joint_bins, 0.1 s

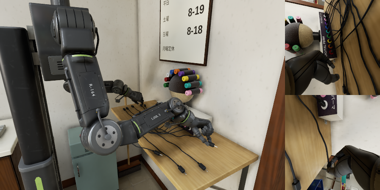R joints -1 22 -10 103 -18 -58 -5, 517 -331 78, 16 -66 -73, 97 23 0, 2, tips 13 28 104, 14 49 106, 5 37 54, -8 34 48, -18 34 44. L joints -5 34 -27 114 -6 -46 -17, 483 224 69, 52 44 -73, -65 76 0, 10, tips 13 -23 104, 13 -56 105, 5 -36 62, -8 -33 55, -18 -33 50. Torso joints 882. Base. Camera 43 -704 444, 43 86 -29, 89 -45 -2

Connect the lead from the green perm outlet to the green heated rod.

123 133 125 138 135 130 121 0 128 128 128 128 128 128 128 128 128 128 128 128 128 128 128 123 122 134 130 118 121 135 32 128 128 128 128 128 128 128 128 128 128 128 128 128 128 128 128 128 128 128
